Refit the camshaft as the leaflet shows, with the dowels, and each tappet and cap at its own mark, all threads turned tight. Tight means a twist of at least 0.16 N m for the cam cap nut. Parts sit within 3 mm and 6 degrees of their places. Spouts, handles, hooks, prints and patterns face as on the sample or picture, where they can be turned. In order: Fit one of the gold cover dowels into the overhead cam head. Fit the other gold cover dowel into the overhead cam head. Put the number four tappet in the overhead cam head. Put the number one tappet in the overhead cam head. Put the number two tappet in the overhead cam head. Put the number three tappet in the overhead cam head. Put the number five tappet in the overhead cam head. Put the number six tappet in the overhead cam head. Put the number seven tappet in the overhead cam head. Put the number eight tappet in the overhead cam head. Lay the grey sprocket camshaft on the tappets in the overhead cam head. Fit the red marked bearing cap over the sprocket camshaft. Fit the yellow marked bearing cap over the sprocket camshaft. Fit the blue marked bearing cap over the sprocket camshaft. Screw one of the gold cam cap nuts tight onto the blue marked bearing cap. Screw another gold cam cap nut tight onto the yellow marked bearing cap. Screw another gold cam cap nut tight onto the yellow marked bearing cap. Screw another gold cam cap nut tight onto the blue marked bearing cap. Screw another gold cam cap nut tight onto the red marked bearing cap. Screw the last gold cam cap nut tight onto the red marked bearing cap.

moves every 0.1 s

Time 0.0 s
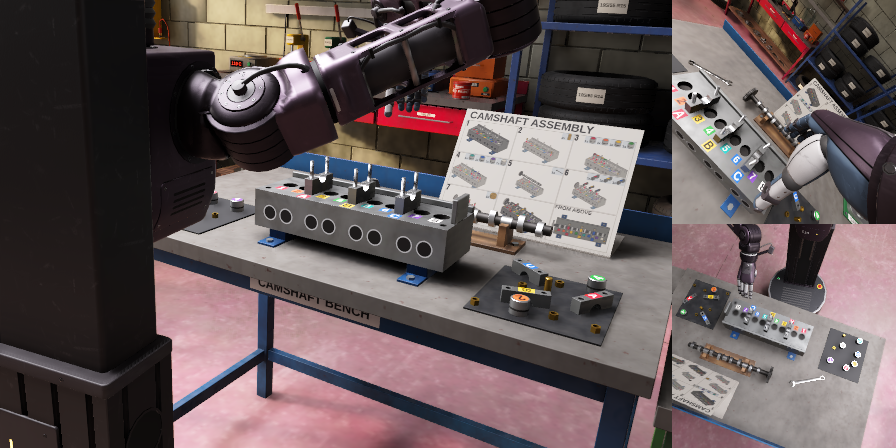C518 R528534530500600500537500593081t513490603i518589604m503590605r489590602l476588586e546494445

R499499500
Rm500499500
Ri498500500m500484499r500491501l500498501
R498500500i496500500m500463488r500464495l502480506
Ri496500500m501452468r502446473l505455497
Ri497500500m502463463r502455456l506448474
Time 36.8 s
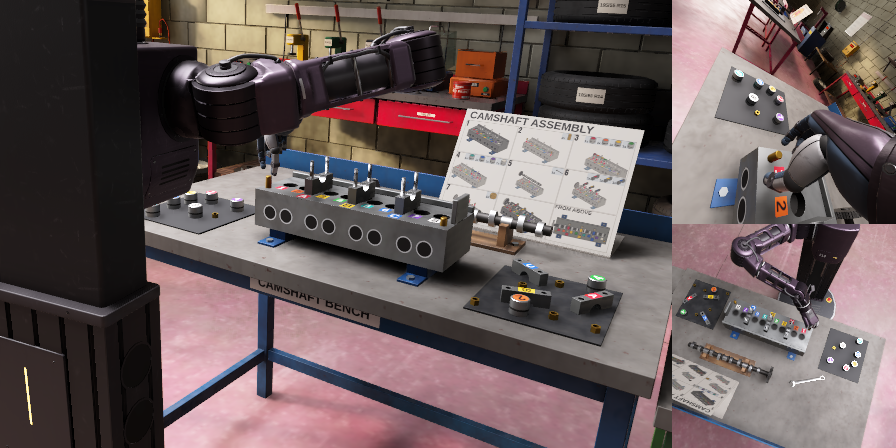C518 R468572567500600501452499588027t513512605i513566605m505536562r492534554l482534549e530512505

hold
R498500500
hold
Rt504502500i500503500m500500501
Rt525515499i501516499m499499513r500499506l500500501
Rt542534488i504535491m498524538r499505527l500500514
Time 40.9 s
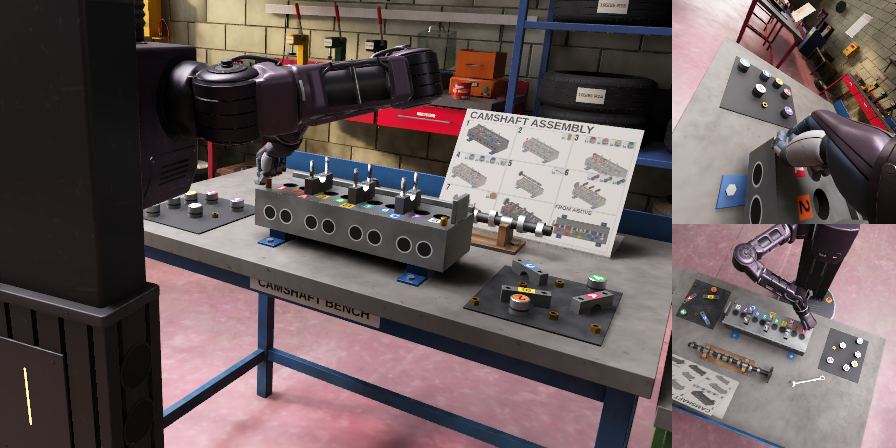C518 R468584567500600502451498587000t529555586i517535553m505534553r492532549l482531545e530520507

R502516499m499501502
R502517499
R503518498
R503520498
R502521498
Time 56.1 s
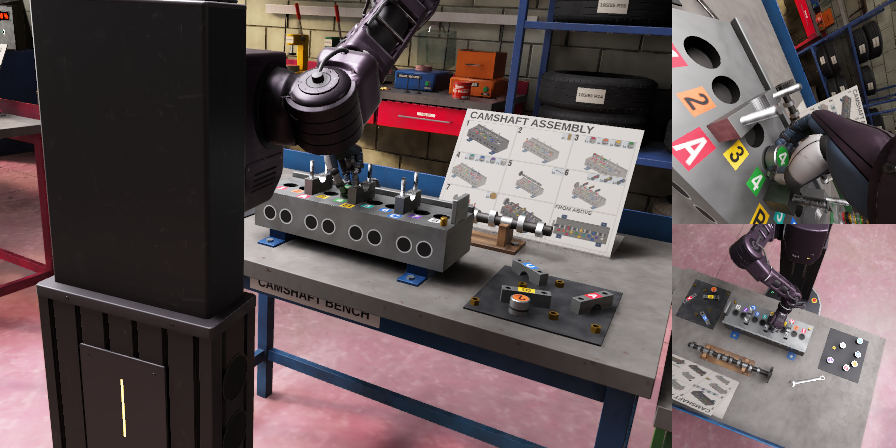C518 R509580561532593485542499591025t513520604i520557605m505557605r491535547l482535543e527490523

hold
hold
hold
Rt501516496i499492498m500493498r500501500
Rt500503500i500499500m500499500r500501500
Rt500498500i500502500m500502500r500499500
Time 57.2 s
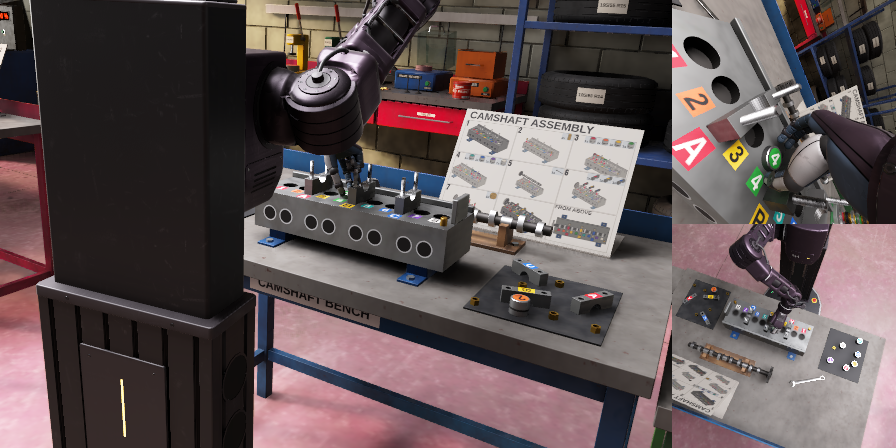C518 R509579561532593486542499591042t513511605i520566606m505567605r492534550l482533545e527490523

R499478500r500500504l500500502
R498470500l500500501e500479484
R498461499r500501503l500500501e501474479
R499456499r500500502l500500501e502474476
R499460499l501500501e503478478
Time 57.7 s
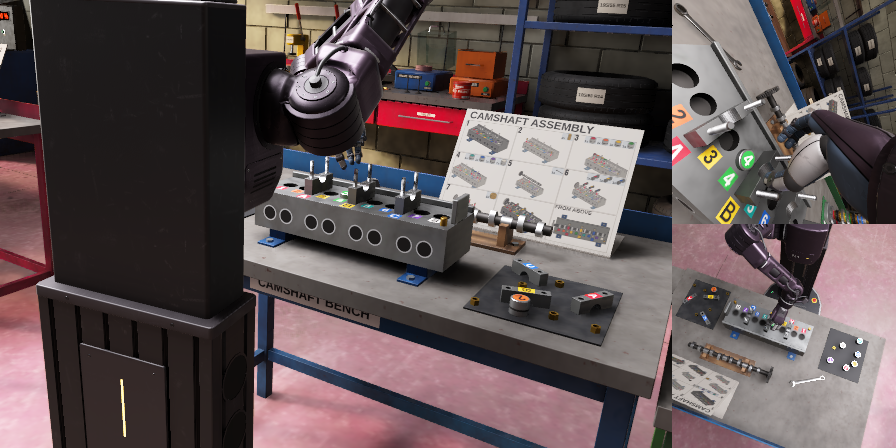C518 R509563561532594486542499591042t513512605i520566605m505567605r492534555l482533547e528480515

R499470499l501500501e502485483
R499484500l500500501e501492491
Rl500500502
hold
R499500500
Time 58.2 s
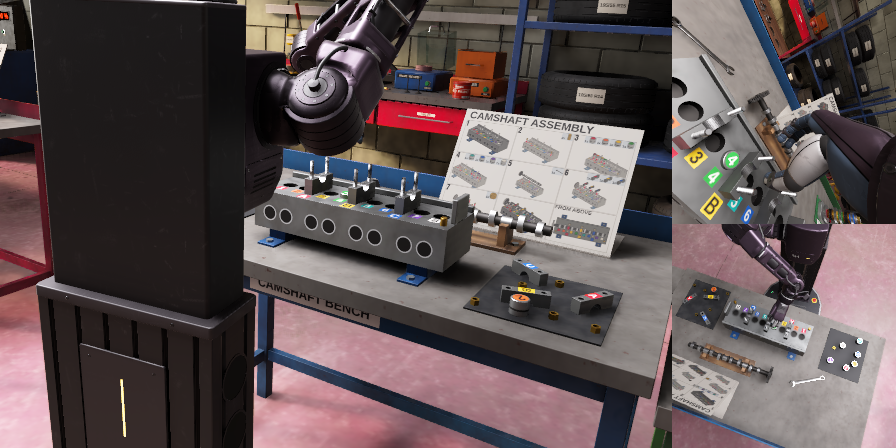C518 R509556561532593486542499591042t513512605i520566605m505567605r492534555l482533550e529476510

hold
B500503500
B502511500
B504523500
B507536500
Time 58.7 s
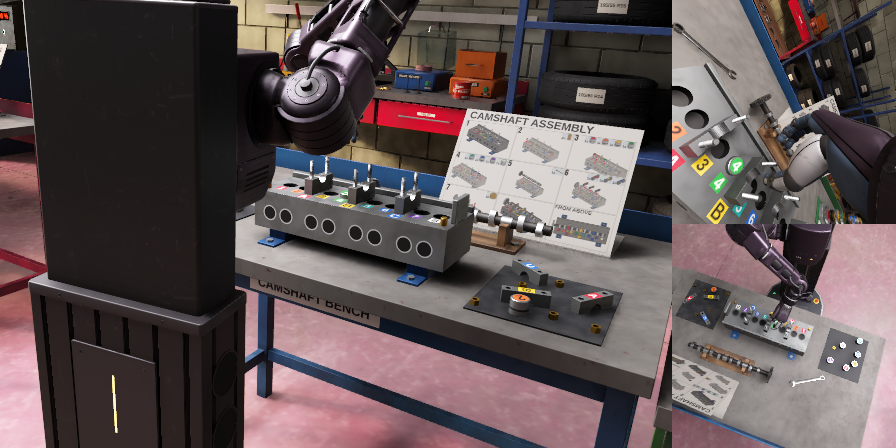C518 R506555563532594486542499591042t513512605i520566605m505567605r492534555l482533550e524476513

B509546500
B510554500
R499500500 B511560500
B511564500
B512564500
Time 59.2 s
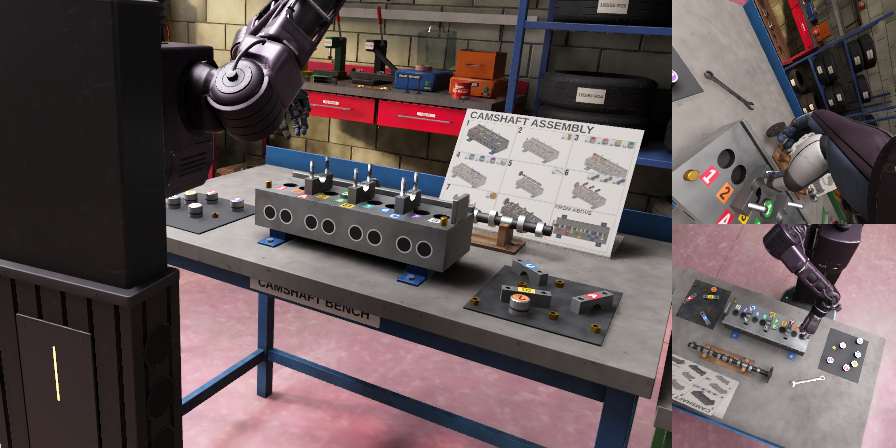C518 R477556582533593485542499591042t513512605i520566605m505567605r492534555l482533550e499476529

B511562500
B511558500
B510553500
B508543500
B506533500
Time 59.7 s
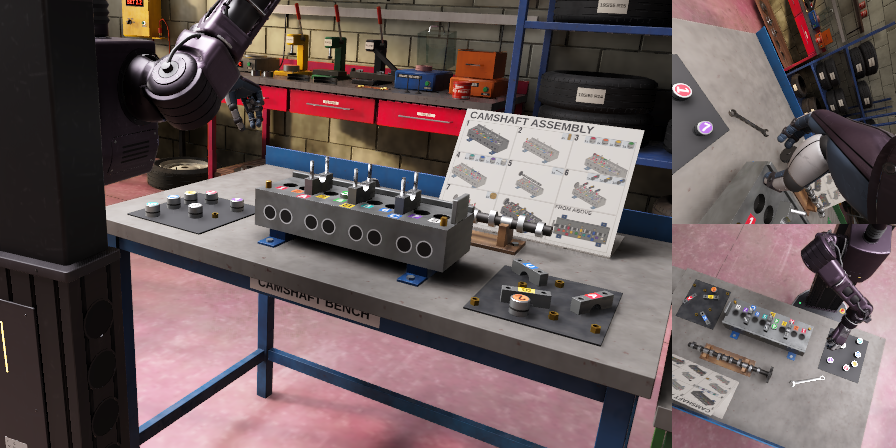C518 R452556597533593485542499591042t513512605i520566605m505567605r492534555l482533550e474476545

B504521500
B502510500
hold
hold
hold
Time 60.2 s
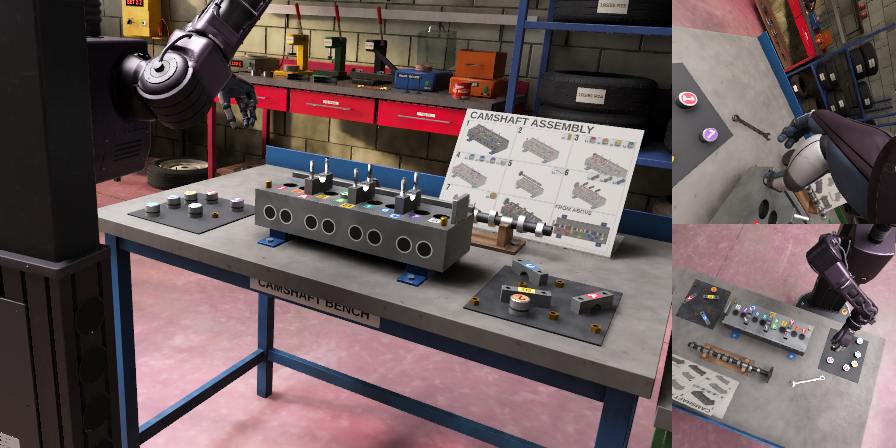C518 R450556599532593486542499591042t513512605i520566605m505567605r492534555l482533550e469476548

hold
hold
R494506505t500496500i500504500m500504500
R491513509501500502500
R485523517502500505500
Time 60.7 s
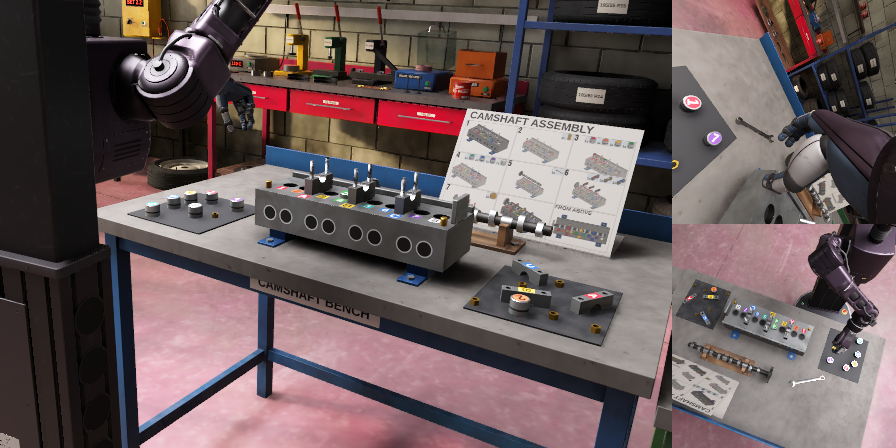C518 R448558600532594486542499591047t513509605i520569606m505569605r492534555l482533550e468477550

R480530523504500508500
R474539529505500510500
R471545532506500513500e500547532
R470549533506500514500e506559531
R472550532506500514500e506563527
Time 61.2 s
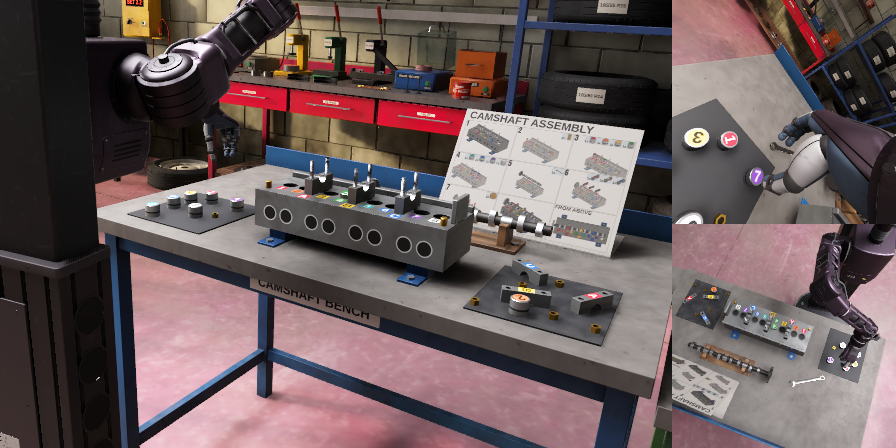C518 R435580616512599494543501590050t513508605i520570605m505570605r492534555l482533550e467496564

R476546528506500512500e503560521
R480540522506500510500e502551514
R487530513504500506500e500536508
R493522507e501527504
R497512502501500501500
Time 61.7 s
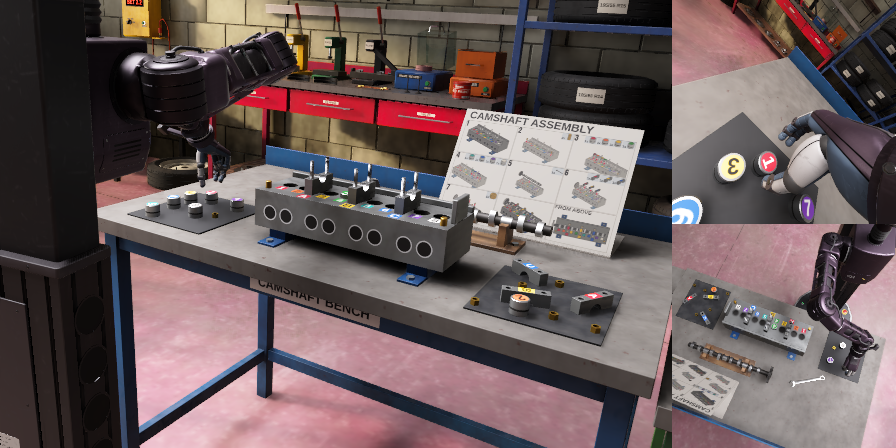C518 R428596625501600499543500590050t513508605i520570605m505570605r492534555l482533550e467518571

hold
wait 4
R500499500
hold
hold
R500500499
